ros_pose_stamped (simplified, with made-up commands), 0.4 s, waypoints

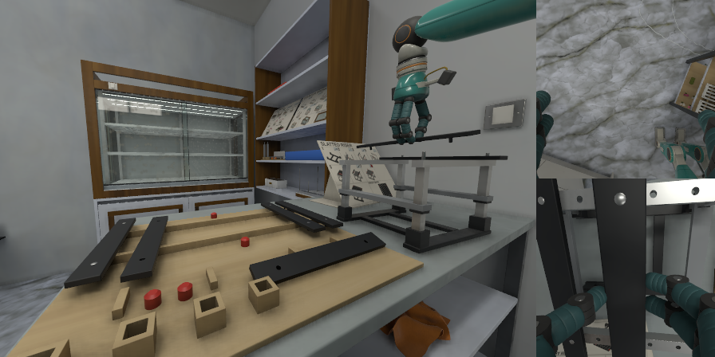R 244 -672 243, -6 -14 -99, 40 90 -15, 31, tips 0 -24 145, 12 24 146, -12 24 146. L 510 464 355, 26 0 -96, -1 -100 0, 126, tips 0 75 145, 12 -74 147, -12 -74 147. Base. Head -46 6. Camera 168 -66 185, 69 -71 -10, -72 -70 0
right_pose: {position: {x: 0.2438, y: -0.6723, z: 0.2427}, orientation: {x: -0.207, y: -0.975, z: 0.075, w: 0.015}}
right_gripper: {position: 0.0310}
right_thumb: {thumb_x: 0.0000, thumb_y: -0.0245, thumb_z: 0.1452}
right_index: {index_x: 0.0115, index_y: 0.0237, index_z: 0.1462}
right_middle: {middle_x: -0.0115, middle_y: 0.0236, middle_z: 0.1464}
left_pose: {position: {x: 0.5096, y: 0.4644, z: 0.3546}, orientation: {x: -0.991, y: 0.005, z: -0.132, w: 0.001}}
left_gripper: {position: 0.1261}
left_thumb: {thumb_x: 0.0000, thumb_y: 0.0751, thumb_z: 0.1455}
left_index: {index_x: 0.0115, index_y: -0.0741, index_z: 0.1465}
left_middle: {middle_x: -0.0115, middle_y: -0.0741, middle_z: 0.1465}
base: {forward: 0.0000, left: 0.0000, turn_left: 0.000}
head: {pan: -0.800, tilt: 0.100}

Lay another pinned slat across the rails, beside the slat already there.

right_pose: {position: {x: 0.2109, y: -0.7160, z: 0.2253}, orientation: {x: -0.211, y: -0.974, z: 0.085, w: 0.016}}
right_gripper: {position: 0.0165}
right_thumb: {thumb_x: 0.0000, thumb_y: -0.0120, thumb_z: 0.1416}
right_index: {index_x: 0.0115, index_y: 0.0145, index_z: 0.1437}
right_middle: {middle_x: -0.0115, middle_y: 0.0134, middle_z: 0.1437}
left_pose: {position: {x: 0.5097, y: 0.4644, z: 0.3545}, orientation: {x: -0.991, y: 0.005, z: -0.132, w: 0.001}}
base: {forward: -0.0001, left: -0.0001, turn_left: 0.000}
head: {pan: -0.800, tilt: 0.102}
